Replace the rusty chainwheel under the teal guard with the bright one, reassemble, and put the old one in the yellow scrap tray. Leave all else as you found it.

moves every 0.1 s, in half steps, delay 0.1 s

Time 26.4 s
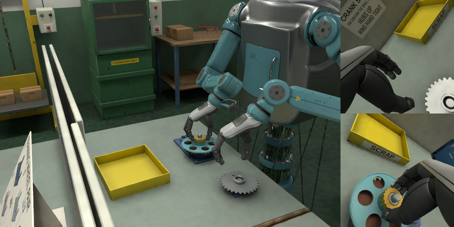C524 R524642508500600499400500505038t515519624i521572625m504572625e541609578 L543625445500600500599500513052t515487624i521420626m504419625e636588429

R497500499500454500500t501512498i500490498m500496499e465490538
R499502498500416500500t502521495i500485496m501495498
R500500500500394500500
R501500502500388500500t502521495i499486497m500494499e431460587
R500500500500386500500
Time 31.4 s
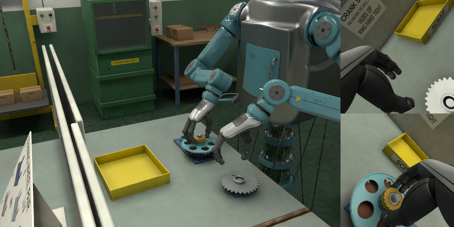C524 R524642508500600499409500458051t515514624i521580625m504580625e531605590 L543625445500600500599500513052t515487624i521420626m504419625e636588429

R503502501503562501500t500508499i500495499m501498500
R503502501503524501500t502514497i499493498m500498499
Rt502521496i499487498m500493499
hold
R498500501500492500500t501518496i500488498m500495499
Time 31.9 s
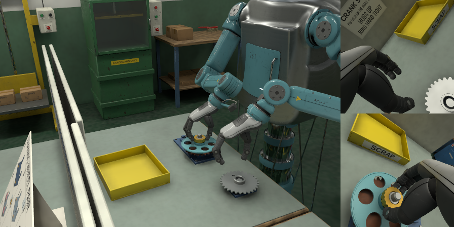C524 R524642508500600499400500505037t515521624i521574625m504574624e539608578 L543625445500600500599500513052t515487624i521420626m504419625e636588429

R497500499500458500500t501518496i500487498
R497502499501418502500e446482567
R498502501501394502500
R498502501502386499500
R498502501502384499500e432448579
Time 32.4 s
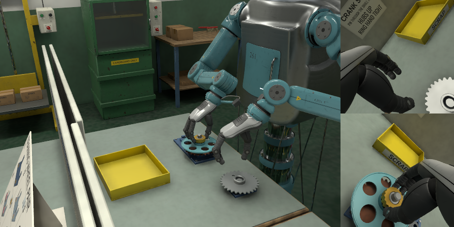C524 R524642508499600500406499467036t514522624i522573625m504572624e531605590 L543625445500600500599500513052t515487624i521420626m504419625e636588429

R498502501502386499500
R500502500502388499500
R501504502501390497500
R499502503501396497500
R498502501499406498500e461434478
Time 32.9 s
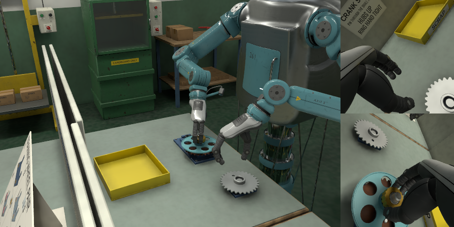C524 R524642508499600501490501401036t514522624i522573625m504573624e515589603 L543625445500600500599500513052t515487624i521420626m504419625e636588429

R498504501499412498500
R498502501500412500500
R498502501502408499500
R500502500502400499500
R500502500500392500500
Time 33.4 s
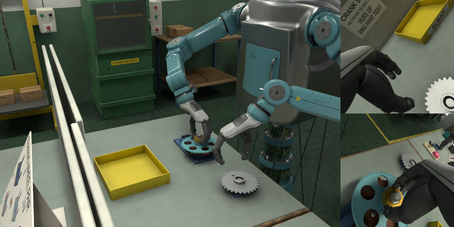C524 R524641508500600500567500426036t514523624i522574626m504573624e510579593 L543625445500600500599500513052t515487624i521420626m504419625e636588429

R500502500500386500500
R501502502503384501500t503517496i498487497
R501502502503384501500e550472380
R501502502501386502500
R499502503501386502500
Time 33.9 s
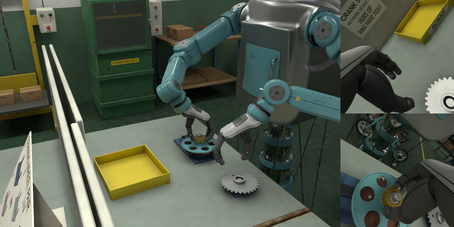C524 R524641508500600499598500518036t515522624i521573625m504573624e518575565 L543625445500600500599500513052t515487624i521420626m504419625e636588429

R499502503501386502500t502515497i500489498
R499502503501388502500t501507499i500496499m500499500
R499502503501396502500t500500499i500501500m500501500
R498502501503462501500t500499500i500502500m500502500
R498502501503544501500t500499500i500502500m500502500
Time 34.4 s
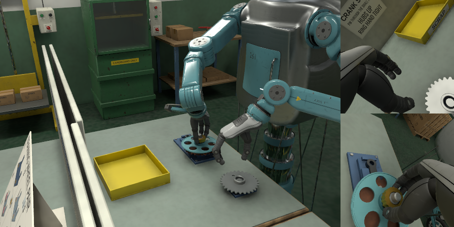C524 R524642508500600499538501593038t515520624i521573625m503573624e530572549 L543625445500600500599500513052t515487624i521420626m504419625e636588429

R499502503500594500500t500499500i500503500m500503500
R498500501500610500500t500496500i500505500m500505500e455510552
R500500500500614500500t500493500
R502500499500614500500t500495500m501504500
R501500502499614498500m501502501
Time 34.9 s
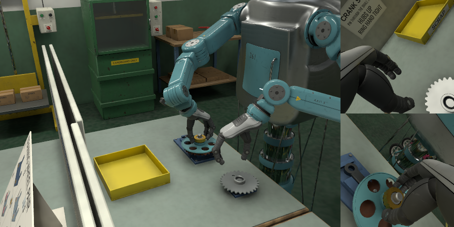C524 R524642508499600500590501544047t515516624i521579625m503578624e523575558 L543625445500600500599500513052t515487624i521420626m504419625e636588429

R500498500499614498500i500501500
R500498500499614498500
R500498500497612499500e476518615
R500498500497606499500
R503500501499598498500
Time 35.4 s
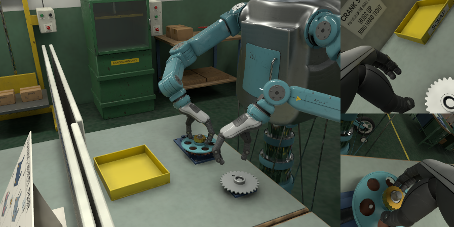C524 R524642508499600501583501444052t515513624i521580625m504580625e512582587 L543625445500600500599500513052t515487624i521420626m504419625e636588429

R503500501500592500500e493498562
R503500501500588500500
R504498499497586499500
R504500499497592499500
R501500497499602498500
